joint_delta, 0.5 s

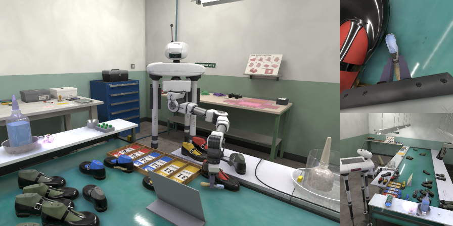R joints -50 84 92 77 95 85 -106, 842 117 725, 4 -1 -100, 98 -20 4, 14. Torso joints 527. Base. Camera 1774 -181 1326, -97 8 -24, 8 100 2

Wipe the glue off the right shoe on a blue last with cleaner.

R465501506565506498471486 B500500500
